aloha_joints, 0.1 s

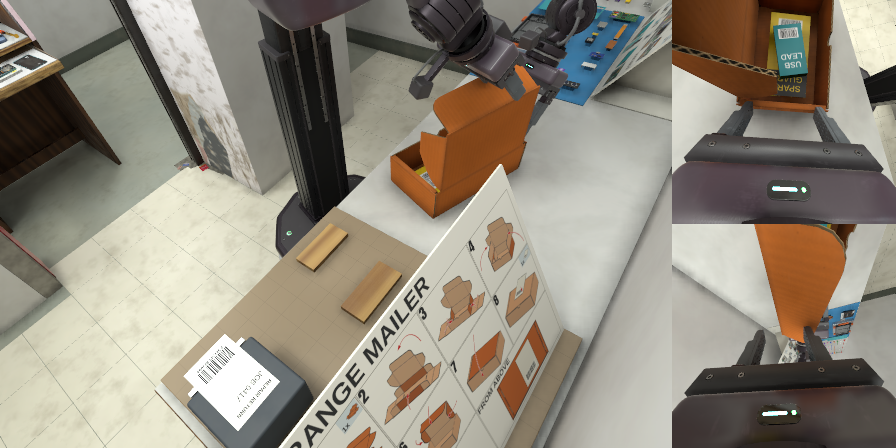R joints 111 29 -112 99 -34 24 -95, 508 62 240, 3 64 -77, -100 3 -1, 55. L joints 80 63 -98 105 -55 17 41, 450 176 81, -2 -53 -85, -100 3 0, 88. Torso joints 731. Base. Camera 878 -444 627, -58 28 -77, 55 83 -11
[1.404, 1.101, -1.702, 1.826, -0.960, 0.291, 0.707, 0.80, 1.929, 0.510, -1.959, 1.725, -0.587, 0.426, -1.660, 0.50, 0.731, 0.000, 0.000, 0.000]

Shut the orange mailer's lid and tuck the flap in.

[1.388, 1.097, -1.709, 1.817, -0.943, 0.281, 0.698, 0.80, 1.908, 0.534, -1.986, 1.819, -0.549, 0.340, -1.644, 0.50, 0.730, 0.000, 0.000, 0.000]
